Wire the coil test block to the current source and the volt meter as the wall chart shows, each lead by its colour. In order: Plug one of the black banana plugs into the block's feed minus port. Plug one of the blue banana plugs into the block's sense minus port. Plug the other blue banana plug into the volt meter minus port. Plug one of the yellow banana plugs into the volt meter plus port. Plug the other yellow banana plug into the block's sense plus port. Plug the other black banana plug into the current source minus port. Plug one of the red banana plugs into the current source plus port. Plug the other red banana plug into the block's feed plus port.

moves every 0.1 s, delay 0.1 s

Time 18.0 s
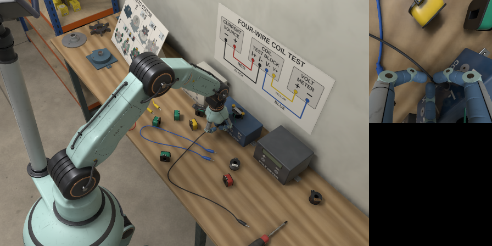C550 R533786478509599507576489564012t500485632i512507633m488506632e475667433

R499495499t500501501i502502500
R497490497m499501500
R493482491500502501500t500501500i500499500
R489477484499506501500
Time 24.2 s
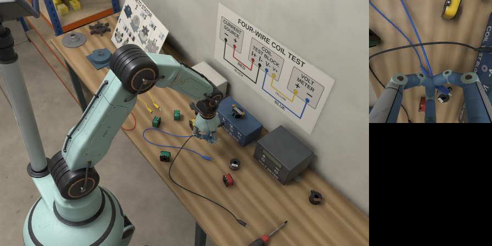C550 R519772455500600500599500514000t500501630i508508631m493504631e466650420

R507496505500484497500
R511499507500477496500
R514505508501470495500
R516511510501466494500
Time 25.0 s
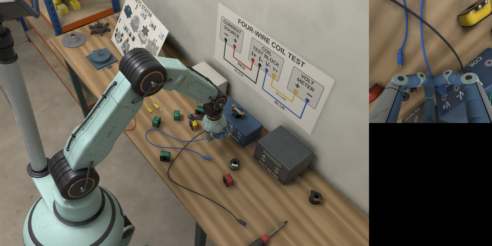C550 R529779461509599506568490573000t500501630i508509631m492502631e471656423

R508515506501495499500t500520480i473480468m527488470
R505508503t500517484i476482474m524490476
R502503502t500514488i480483480m521492481
Rt500511491i483486485m517494486
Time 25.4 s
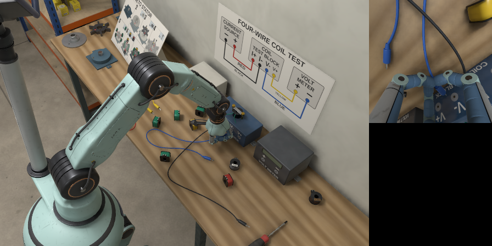C550 R533787464510599507560488579000t500502630i508509631m491501631e475662426

Rt500510492i485487487m516495488
hold
hold
R501500500501497498500i484486485
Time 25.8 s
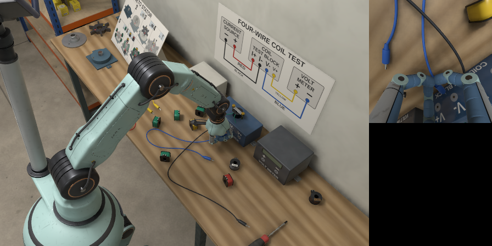C550 R533787464510599508560488579000t500501631i509509633m490501632e475662426

R502500501501493496500
R503500501501491495500
R503499501501491495500
R503500501502491495500
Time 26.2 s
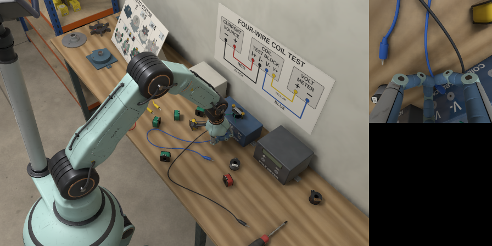C550 R534787464514599510552484584000t500501631i509509633m490501632e475661425

R503500502502492496500
R503500502501495498500
R503500502500498499500
R504501502
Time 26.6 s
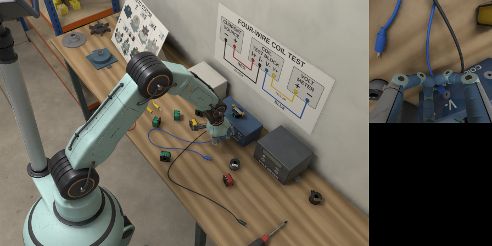C550 R535786465518597514541480589000t500501631i509509633m490501632e474660425

R505502502
R505502503
R503501503500502500500
R503500503501508502500
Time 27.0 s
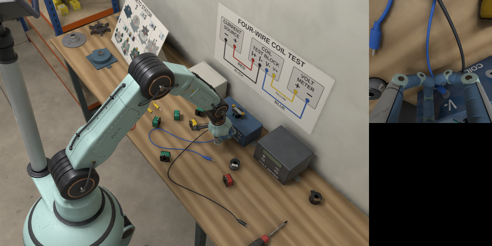C550 R537787466518597514542480589000t500501631i509509633m490501632e476662425

R503499503502515503500t500514488i481485481m520493483
R504499503502518504500t500516485i478483477m523492479
R503500503501518505500t500518483i476482473m525490475
R503500503501519504500t500520480i473481468m527489471
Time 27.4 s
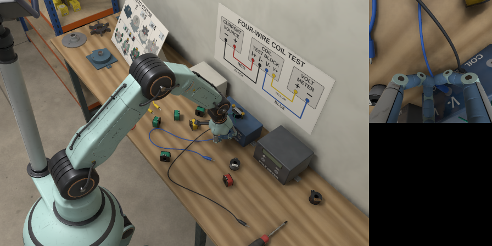C550 R538787467516598512560481577000t500501631i508509633m491501632e476663426

R504499503502518504500t500522478i472480466m529488468
R507499506501511502500t500523476i471480464m530488465
R512499508
R515498510501501500500
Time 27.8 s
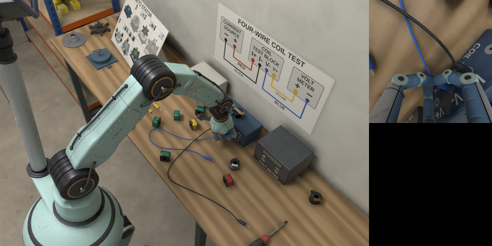C550 R538787468514599510575483564000t500501631i508508632m491500631e477665427

R515498510
R515499510
R514499509
hold
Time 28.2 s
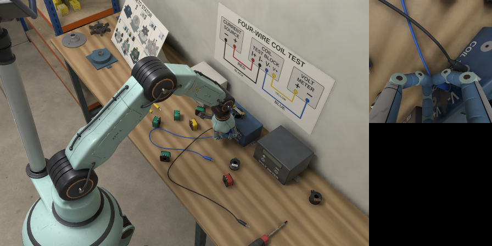C550 R539787469513599510575484563000t500498631i508505632m491497631e478666428

hold
R509499504
R504499501
R502499499t500525476
R501499498t500524477i471482465m529490466
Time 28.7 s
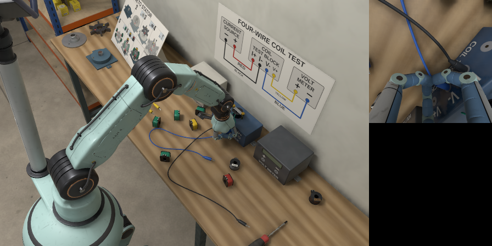C550 R539787469514598511575483563000t500499631i508506632m491498632e477665427

R501499499t500516484i477485475m524492475
Rt500500495i491492491m510500491
Rt500488501i502499500m498507500
Rt500486501i503501501m497508501
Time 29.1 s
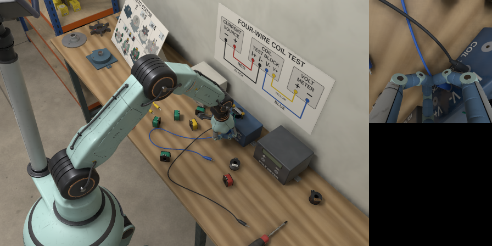C550 R539786468514598511575482563000t500500631i508507632m491498632e477664427

Rt500487501i502502501
Rt500490502i502502501m499504501
Rt500498500
Ri502501500m499502500
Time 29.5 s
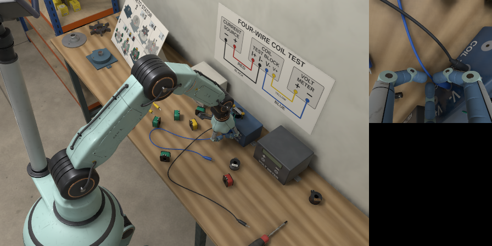C550 R539786468514598511576482563012t500485632i512507633m488505632e477664427

R499496499t500502500i501501500
R497491498
R493483494499502500500
R489477489499505501500
